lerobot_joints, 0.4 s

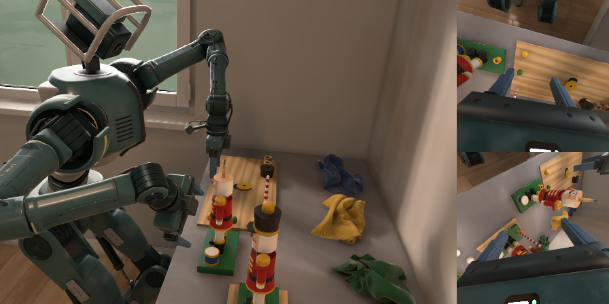R joints 132 100 -126 126 -63 65 -145, 356 -284 978, 26 63 -73, 10 73 67, 110. L joints 119 31 -122 123 104 -63 81, 356 108 908, 0 -1 -100, 0 100 -1, 74. Torso joints 345. Base. Camera 500 -1062 1501, -8 91 -41, 99 11 5
{"right_j1.pos": 131.9, "right_j2.pos": 99.9, "right_j3.pos": -125.8, "right_j4.pos": 125.8, "right_j5.pos": -63.3, "right_j6.pos": 65.4, "right_j7.pos": -144.8, "right_grip.pos": 100, "left_j1.pos": 119.1, "left_j2.pos": 31.0, "left_j3.pos": -122.5, "left_j4.pos": 122.6, "left_j5.pos": 103.8, "left_j6.pos": -63.3, "left_j7.pos": 81.2, "left_grip.pos": 67, "t1.pos": 344.6, "forward.pos": 0.0, "left.pos": 0.0, "turn_left.pos": 0.0}

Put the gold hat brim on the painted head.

{"right_j1.pos": 131.9, "right_j2.pos": 99.9, "right_j3.pos": -125.9, "right_j4.pos": 125.8, "right_j5.pos": -63.4, "right_j6.pos": 65.3, "right_j7.pos": -144.9, "right_grip.pos": 100, "left_j1.pos": 110.4, "left_j2.pos": 45.2, "left_j3.pos": -124.6, "left_j4.pos": 117.4, "left_j5.pos": 94.2, "left_j6.pos": -65.9, "left_j7.pos": 67.0, "left_grip.pos": 67, "t1.pos": 345.4, "forward.pos": -0.1, "left.pos": 0.1, "turn_left.pos": 0.0}
